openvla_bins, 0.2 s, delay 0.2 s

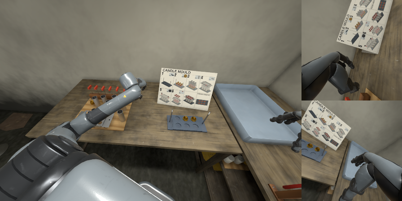R 504 120 375, 1 72 70, 32 -66 68, 96, tips 17 -13 122, 29 106 123, 6 107 125, -18 107 121. L -81 -70 707, -26 39 88, -64 62 -46, 27, tips 17 -16 124, 26 -76 125, 6 -44 75, -13 -40 67. Base. Head 27 45. Camera 646, 0 -71 -70

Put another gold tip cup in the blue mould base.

128 128 128 128 128 128 255 128 128 128 128 128 128 128 128 128 128 128 128 90 123 128 126 126 124 72 128 128 128 128 128 128 128 128 128 128 128 128 128 128 128 128 128
